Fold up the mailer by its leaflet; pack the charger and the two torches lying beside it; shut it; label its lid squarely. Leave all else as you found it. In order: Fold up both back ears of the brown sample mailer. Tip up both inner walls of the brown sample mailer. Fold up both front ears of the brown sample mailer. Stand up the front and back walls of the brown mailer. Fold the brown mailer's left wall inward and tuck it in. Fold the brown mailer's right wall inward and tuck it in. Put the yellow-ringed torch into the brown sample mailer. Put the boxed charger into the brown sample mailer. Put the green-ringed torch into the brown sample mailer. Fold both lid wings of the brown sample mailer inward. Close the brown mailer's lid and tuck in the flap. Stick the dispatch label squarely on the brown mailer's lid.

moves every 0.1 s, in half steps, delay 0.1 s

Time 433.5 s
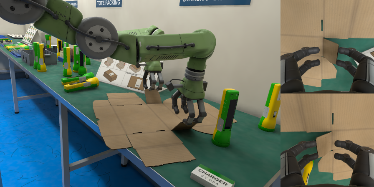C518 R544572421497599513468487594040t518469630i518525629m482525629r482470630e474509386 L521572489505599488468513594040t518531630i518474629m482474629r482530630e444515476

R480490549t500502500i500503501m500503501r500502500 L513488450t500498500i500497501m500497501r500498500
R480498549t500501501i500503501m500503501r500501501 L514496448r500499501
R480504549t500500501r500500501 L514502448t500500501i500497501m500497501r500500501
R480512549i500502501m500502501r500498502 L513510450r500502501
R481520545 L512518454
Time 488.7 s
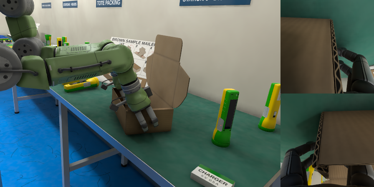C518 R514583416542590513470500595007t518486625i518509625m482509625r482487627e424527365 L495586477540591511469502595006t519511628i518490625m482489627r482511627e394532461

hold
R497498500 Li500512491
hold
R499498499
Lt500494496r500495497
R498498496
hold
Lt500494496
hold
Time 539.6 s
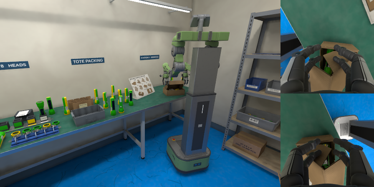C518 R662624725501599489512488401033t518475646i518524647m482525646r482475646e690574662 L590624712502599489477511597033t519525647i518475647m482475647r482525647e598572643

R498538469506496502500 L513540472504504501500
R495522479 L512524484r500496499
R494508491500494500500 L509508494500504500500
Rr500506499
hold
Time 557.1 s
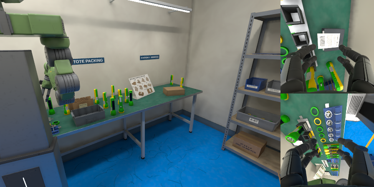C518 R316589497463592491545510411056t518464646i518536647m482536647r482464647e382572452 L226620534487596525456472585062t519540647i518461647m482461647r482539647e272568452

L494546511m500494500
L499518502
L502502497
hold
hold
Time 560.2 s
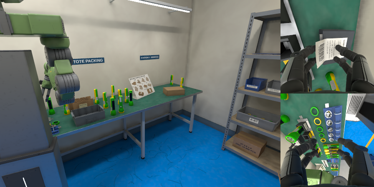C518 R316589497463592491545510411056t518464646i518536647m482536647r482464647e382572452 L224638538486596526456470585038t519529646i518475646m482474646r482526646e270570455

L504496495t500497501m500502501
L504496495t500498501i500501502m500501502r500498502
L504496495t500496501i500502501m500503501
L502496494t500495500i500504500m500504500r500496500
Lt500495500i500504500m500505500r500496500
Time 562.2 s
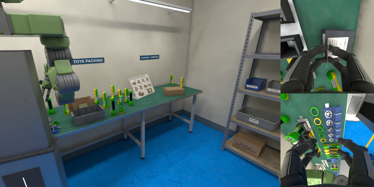C518 R316589497463592491545510411056t518464646i518536647m482536647r482464647e382572452 L225637536487596526456471585000t519507645i518495644m482494645r482506645e272572452

R533504519e508482496 L501456498e499498502
R541506525500502497500t500496500i500504500m500504500r500496500 L502448497
R541508525498504496500t500497500i500503500m500503500r500497500 L504446495
R539508524499504494500t500495500i500505500m500505500r500495500 L503432492
R539506524499502494500t500498500i500502500m500502500r500498500 L505416486
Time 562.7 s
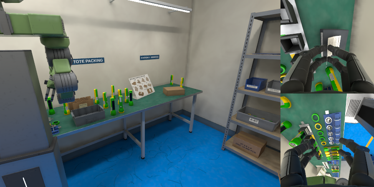C518 R324591503465593491543507410066t518459646i518541647m482541647r482459647e384568452 L225625536486595526456470585000t519507645i518495644m482494645r482505645e272570452

R541506525501502496500t500494500i500506500m500506500r500494500 L511412478
R541506525501504496500t500498500i500503500m500503500r500497500 L517412470500500500500
R539508524501504496500t500494500i500507500m500507500r500493500 L533424452508502503500
R539506524501502496500t500498500i500503500m500503500r500498500 L550440435515504506500
R541506523499502494500t500493500i500507500m500507500r500493500 L567456420520504510500
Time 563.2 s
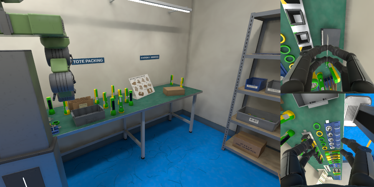C518 R335593510469595491541505409079t518453647i518547647m482547647r482453647e385565452 L230603527485594531458465584000t519507645i518495644m482494645r482505645e278572442

R539504524499504494500t500498500i500502500m500502500r500498500 L577464413522504511500
R539506524501504496500t500493500i500507500m500507500r500493500e498496509 L579470410523504509500e572524376
R540508527501502496500t500498500i500502500m500502500r500498500e501486508 L580472412523504509500e542506427
R540508527499502494500t500494500i500507500m500507500r500493500 L584476423523504509500
R538508526499504494500t500499500i500501500m500501500r500499500 L589484437524504511500
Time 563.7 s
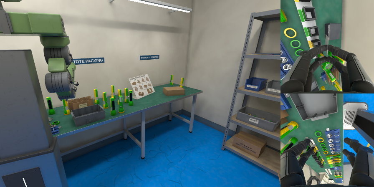C518 R344595517472596491540503408091t518446647i518553647m482553647r482447647e385562454 L248594507478585548464447577000t519507645i518495644m482494645r482505645e292579417

R538504526501504496500t500494500i500506500m500506500r500494500 L596486461523504509500
R538506526501502496500t500499500i500501500m500501500r500498500 L602490483520504507500
R538506526499502494500t500493500i500507500m500507500r500493500 L607496500518504506500
R535506523499504494500t500494500i500506500m500506500r500493500 L608498508517502508500
R522504514 L610500512517502508500
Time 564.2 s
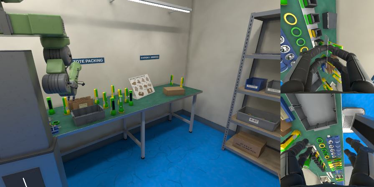C518 R356597525477597490537500407105t518440647i518560647m482560647r482440647e385559459 L277590499472570565472429564000t519507645i518495644m482494645r482505645e295582390

L610500512518504506500
L610498512518506506500
L613498512518504506500
L613498512518504506500
L603498512517504508500
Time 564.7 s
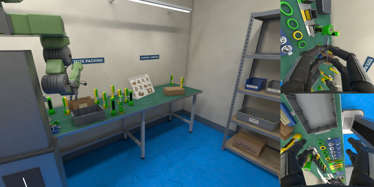C518 R358597526477597491536500407111t518436647i518563647m482563647r482436647e385559460 L307590504469556577479417552000t519507645i518495644m482494645r482505645e288585398

L565498506511504506500
hold
hold
L498500496
Lt500492496i500512494m500514492r500484491
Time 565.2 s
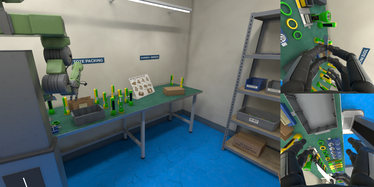C518 R358597526477597491536500407111t518436647i518563647m482563647r482436647e385559459 L318589505468550581483413547000t519507645i518495644m482494645r482505645e289586402

hold
L498498499
R498500499 L498500499
hold
hold
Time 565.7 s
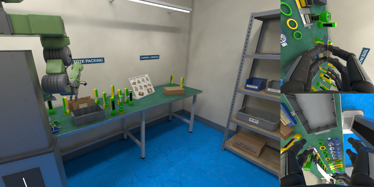C518 R358597526477597491536500407111t518436647i518563647m482563647r482436647e385559460 L318590505469550581483413547000t519507645i518495644m482494644r482505644e289586402

hold
B500499500
B501495500
R501498498 B503490499
B504484499
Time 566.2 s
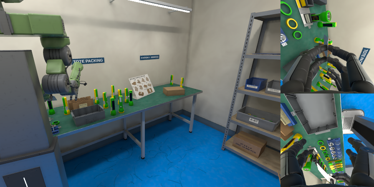C518 R359597527478597491536500407111t518436647i518563647m482563647r482436647e387559461 L319590506469550581482413547000t519507645i518495644m482494644r482505644e291586403

B505479498
B506474498
B508470497
B509465497
B510461497
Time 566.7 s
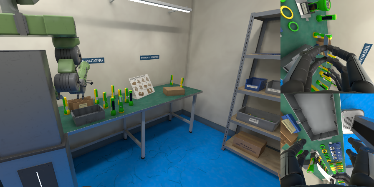C518 R373597536477597491535500406111t518436647i518563647m482563647r482436647e400559469 L333590515470550581483413547000t519507645i518495644m482494644r482505644e303586412

B511457497
B512453497
B512449496
B513446496
B514443495
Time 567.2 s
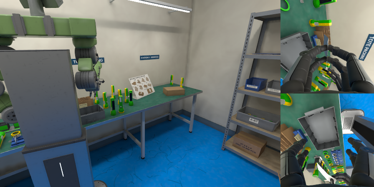C518 R396597551477597491534500406111t518436647i518563647m482563647r482436647e423559484 L356590531471550581484413547000t519507645i518495644m482494644r482505644e325586428

B515440495
B515438495
B516437495
B516436495
B516434495
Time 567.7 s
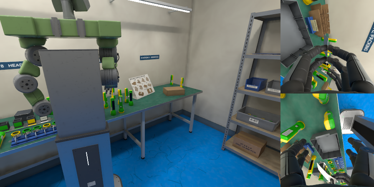C518 R428597571477597492532500405111t518436647i518563647m482563647r482436647e453559503 L387590551472550582485413548000t519507645i518495644m482494644r482505644e354586449

B516434495
B517434495
B517434495
B516435495
B515436495
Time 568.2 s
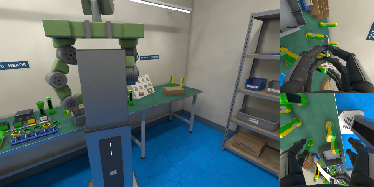C518 R461597590477597492530500405111t518436647i518563647m482563647r482436647e485559522 L421590572474550582486413548000t519507645i518495644m482494644r482505644e385586470

B515438495
B515441495
B514443495
B513446496
B513448496
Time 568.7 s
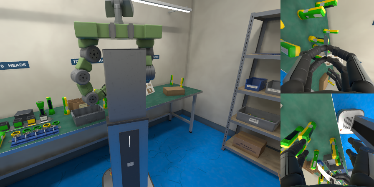C518 R492597607477597493529500404111t518436647i518563647m482563647r482436647e514559538 L451590589475550583487413548000t519507645i518495644m482494644r482505644e413586488

B512452496
B511456497
B510461497
B509465497
B508469498
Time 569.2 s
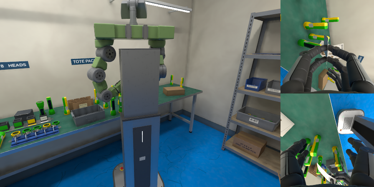C518 R514597619476597493527500404111t518436647i518563647m482563647r482436647e535559550 L473590602476550583487413548000t519507645i518495644m482494644r482505644e434586501

B506474498
B505479498
B504484499
B503489500
hold
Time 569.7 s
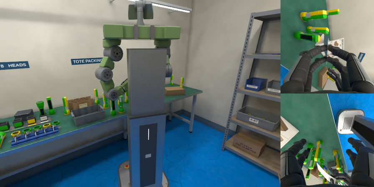C518 R524597624476597493527500404111t518436647i518563647m482563647r482436647e545559555 L483590607476550583487413548000t519507645i518495644m482494644r482505644e443586506

B501497499
B503495499
B505489499
B507483498
B510477497
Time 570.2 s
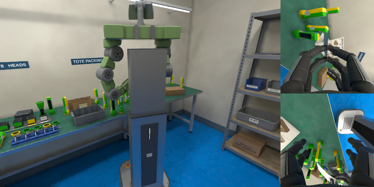C518 R527597626477597494527500404111t518436647i518563647m482563647r482436647e549559558 L485589609477550584487413548000t519507645i518495644m482494644r482505644e447586510

B513472497
B515468497
B517463496
B519458495
B520454495
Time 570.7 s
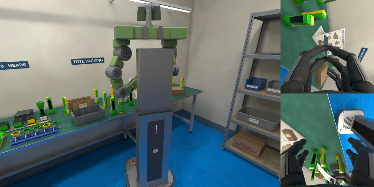C518 R545597640477597494525500403111t518436647i518563647m482563647r482436647e565559570 L503590623478550584488413549000t519507645i518495644m482494644r482505644e463586524

B522451495
B524447494
B525443493
B526441493
B527439493
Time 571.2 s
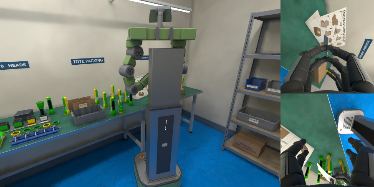C518 R573597659476597494523500403111t518436647i518563647m482563647r482436647e591559589 L531590644480550584489413549000t519507645i518495644m482494644r482505644e488586545

B528438493
B529436493
B529435493
B529435493
B529435493
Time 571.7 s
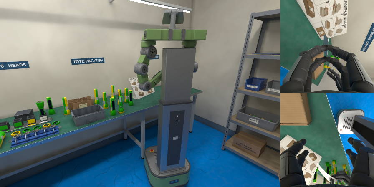C518 R607597682476597495520500402111t518436647i518563647m482563647r482436647e623559611 L564590667482550585491413549000t519507645i518495644m482494644r482505644e519586570

B529435493
B528436493
B528438493
B527440493
B526442493
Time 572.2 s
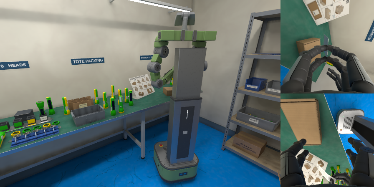C518 R641597703476597495518500402111t518436647i518563647m482563647r482436647e655559632 L598590690485550585492413549000t519507645i518495644m482494644r482505644e549586593

B524446494
B523449494
B522452494
B520455495
B518460496
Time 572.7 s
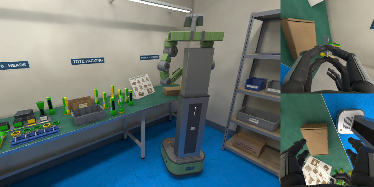C518 R668597719476597496516500401111t518436647i518563647m482563647r482436647e681559648 L625590707486550586493413550000t519507645i518495644m482494644r482505644e574586612

B516465496
B514470496
B511475497
B509480498
B507485499
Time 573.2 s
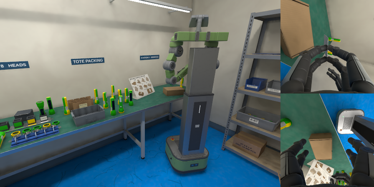C518 R684597728476597496514500401111t518436647i518563647m482563647r482436647e695559656 L640590716487550586494413550000t519507645i518495644m482494644r482505644e588586622

B504491499
hold
hold
hold
L486532502496498499500
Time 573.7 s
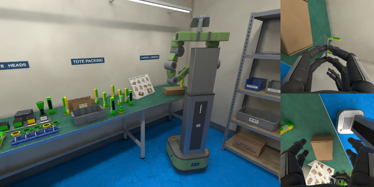C518 R685597729476597496514500401111t518436647i518563647m482563647r482436647e698559658 L642590717488550586494413550000t519507645i518495644m482494644r482505644e591586623

L479566512493498500500
L476580515491496498500
R498504503500502500500 L478580513491496498500
R477520518494512498500 L474580511490496500500
R453538533489524494500 L473576510490496500500
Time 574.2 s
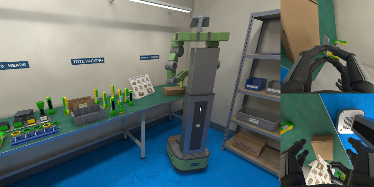C518 R684599731476597495510498401111t518436647i518563647m482563647r482436647e697560660 L636610721485557581491418556000t519507645i518495644m482494644r482505644e589587619

R443548543488530493500e485522551 L474576511490498497500e502502497
R441548546488532493500 L477570511488498496500e506502495
R442548544488532493500e490512530 L486552505484498498500e510506503
R443548543489532494500 L496534502481500499500
R442548544489532494500 L501526498480500497500
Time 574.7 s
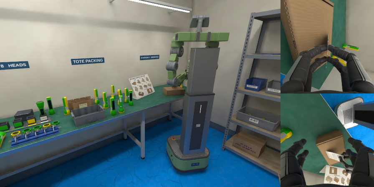C518 R668613743481597489481485403111t518436647i518563647m482563647r482436647e692564674 L631627723485567572489426566000t519507645i518495644m482494644r482505644e591589619

R442546544489532494500e472526561 L500526500478500496500e510498507
R443548543489532494500 L500520503476500495500
R442548544489532494500 L499514504476500495500
R444548546489532494500 L498508506476500495500
R445548541489530494500 L498508503475500497500
